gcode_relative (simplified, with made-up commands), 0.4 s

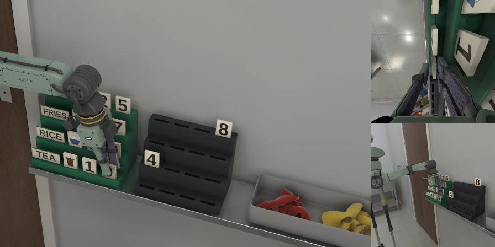R 760 96 834, 20 -8 -98, 59 80 6, 16. Camera 553 -966 1782, 29 75 -60, 95 -32 6

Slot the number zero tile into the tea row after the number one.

G91 G1 X3.1 Y-5.1 Z32.7
